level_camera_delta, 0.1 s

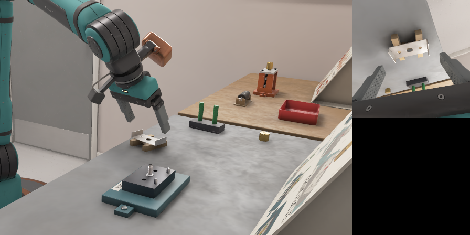R -49 245 842, 31 86 40, -79 0 62, 100. Camera 307, 2 26 96, 100 -8 0

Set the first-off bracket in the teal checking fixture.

R503513503
